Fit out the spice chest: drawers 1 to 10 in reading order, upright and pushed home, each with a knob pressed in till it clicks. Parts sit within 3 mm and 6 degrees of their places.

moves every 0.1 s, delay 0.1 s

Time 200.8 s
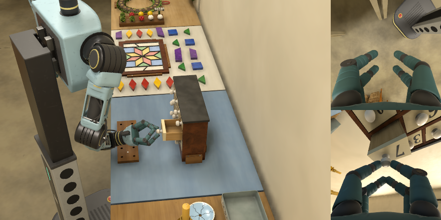C539 R491761536593463491490452587014t518485630i519515630m481505627r481495627e438723492 L373766646510599497477500403030t518523631i519477631m481477631r481523631e354636656

R533504502500498502500i502469482r500518489
R537504502i502469482
R536502502i502469482
R530501502i502469482
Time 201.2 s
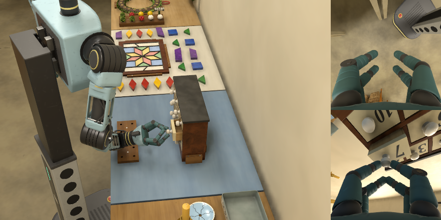C539 R502763537593464492489452587014t518485630i519515630m481505627r481495627e443725491 L373766646510599497477500403030t518523631i519477631m481477631r481523631e354636656

R523500502t500515494i502475488m500486492r500514492
R516500501500500501500t500505499i501491497m500495498r500505498
R511500500t500499500i500501500m500501500r500499500
Rt500497500i500503500m500503500r500497500
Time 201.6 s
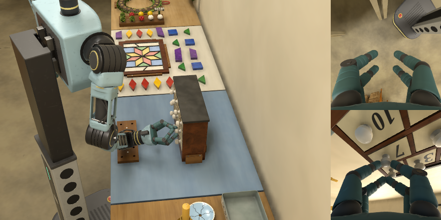C539 R510763538593465492489452587015t518484630i519516630m481506627r481494627e447725492 L373766647510599497477499403030t518523631i519477631m481477631r481523631e354636656

Rt500495500i500505500m500505500r500495500
Rt500493500i500507500m500511502r500489502
Rt500495500m500512503r500488503
Ri500503500m500511503r500489503
